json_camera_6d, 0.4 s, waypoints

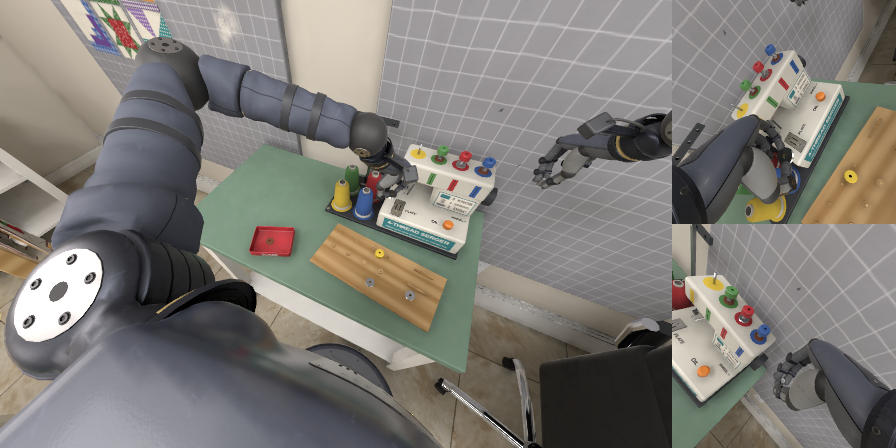R 458 -98 493, 0 59 81, 13 -80 58, 3, tips 15 36 124, 24 54 125, 6 54 125, -10 43 56, -22 42 51. L 142 -76 583, -3 60 80, -83 43 -36, 10, tips 17 -29 107, 18 -64 108, 6 -44 64, -10 -42 57, -22 -41 52. Base. Head 32 54. Camera 629, 0 -58 -81
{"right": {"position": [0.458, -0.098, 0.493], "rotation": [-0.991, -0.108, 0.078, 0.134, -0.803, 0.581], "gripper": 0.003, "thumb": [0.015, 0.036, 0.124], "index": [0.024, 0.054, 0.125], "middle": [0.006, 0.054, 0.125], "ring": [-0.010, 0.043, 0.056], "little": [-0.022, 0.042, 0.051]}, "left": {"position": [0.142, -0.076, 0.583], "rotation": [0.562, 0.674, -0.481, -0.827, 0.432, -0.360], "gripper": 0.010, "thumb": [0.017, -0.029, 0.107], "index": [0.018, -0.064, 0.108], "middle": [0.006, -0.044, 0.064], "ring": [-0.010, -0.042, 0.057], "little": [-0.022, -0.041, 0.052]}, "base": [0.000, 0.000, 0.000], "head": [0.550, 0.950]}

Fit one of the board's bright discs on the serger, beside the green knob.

{"right": {"position": [0.458, -0.097, 0.493], "rotation": [-0.991, -0.108, 0.078, 0.134, -0.803, 0.581], "gripper": 0.000, "thumb": [0.015, 0.043, 0.122], "index": [0.023, 0.051, 0.124], "middle": [0.006, 0.050, 0.123], "ring": [-0.011, 0.043, 0.056], "little": [-0.021, 0.041, 0.051]}, "left": {"position": [0.209, -0.205, 0.585], "rotation": [0.614, 0.643, -0.458, -0.787, 0.462, -0.408], "gripper": 0.000, "thumb": [0.017, -0.031, 0.105], "index": [0.018, -0.060, 0.106], "middle": [0.006, -0.045, 0.065], "ring": [-0.010, -0.042, 0.057], "little": [-0.021, -0.041, 0.052]}, "base": [0.000, 0.000, 0.000], "head": [0.548, 0.950]}
